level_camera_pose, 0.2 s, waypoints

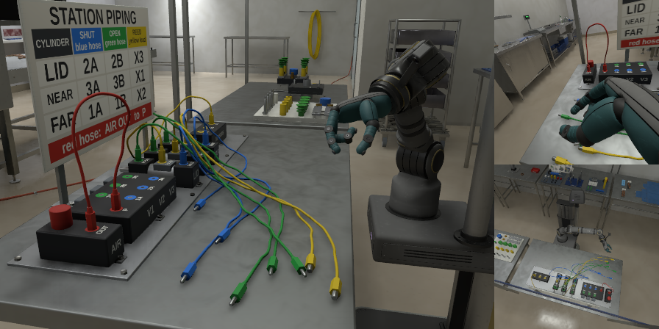R 146 171 596, -19 58 -79, -96 5 27, 11, tips 13 23 104, 13 56 105, 5 37 62. Base. Camera 357, 0 31 95, 100 0 0
R536543399481558421404505527011t500500500i500500500m500500500 B500500500

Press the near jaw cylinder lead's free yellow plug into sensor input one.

R536545399
